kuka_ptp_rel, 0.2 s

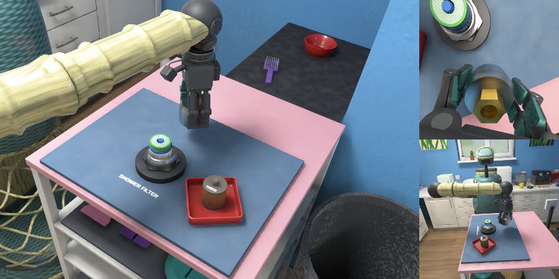R joints 111 19 87 101 111 90 -144, 643 115 953, 0 0 -100, -71 70 0, 69. Torso joints 441. Camera 1024 -532 1531, -34 67 -66, 85 52 8

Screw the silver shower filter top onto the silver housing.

PTP_REL {A1 0.47, A2 2.55, A3 0.95, A4 1.09, A5 0.57, A6 1.60, A7 -5.79}
GRIP(59.8)
